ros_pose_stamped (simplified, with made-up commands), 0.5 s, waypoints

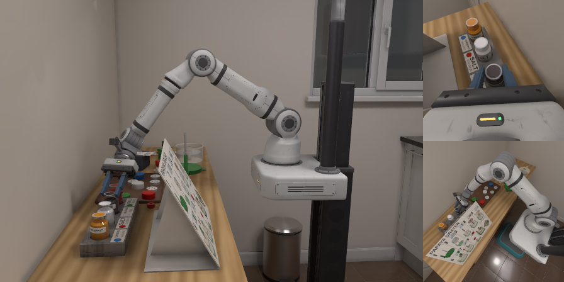R 679 283 106, 20 74 -65, 96 -28 -1, 39. Base. Camera 389 1484 513, -3 -98 -19, -100 3 1
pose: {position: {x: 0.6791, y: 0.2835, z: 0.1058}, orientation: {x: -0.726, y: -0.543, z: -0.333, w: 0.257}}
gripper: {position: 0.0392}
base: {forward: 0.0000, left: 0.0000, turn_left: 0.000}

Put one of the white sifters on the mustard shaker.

pose: {position: {x: 0.6794, y: 0.2836, z: 0.1045}, orientation: {x: -0.726, y: -0.543, z: -0.334, w: 0.257}}
gripper: {position: 0.0571}
base: {forward: -0.0002, left: 0.0000, turn_left: 0.000}
